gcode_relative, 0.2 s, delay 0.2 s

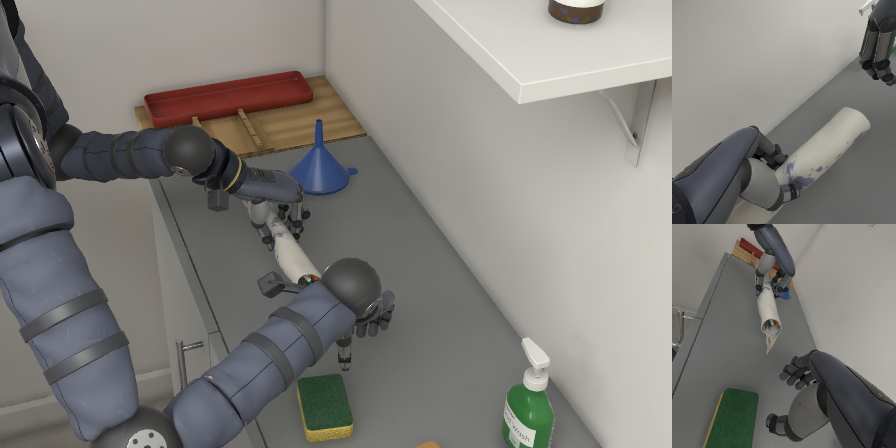R 471 -230 104, 1 1 -100, 50 86 1, 50, tips 15 14 125, 21 80 126, 4 79 126, -13 79 122, -28 82 109. L 464 17 111, 19 -1 -98, -98 9 -19, 17, tips 15 -21 126, 21 -54 127, 3 -53 126, -12 -51 122, -28 -49 109. Base. Camera 92 -1164 1067, 29 75 -60, 94 -35 1

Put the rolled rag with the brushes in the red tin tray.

T1 G91 G1 X0.0 Y0.0 Z0.0 A0.0 B0.0 C0.0 S50.1
T2 G91 G1 X-9.9 Y35.9 Z4.8 A0.3 B-0.4 C7.2 S2.2
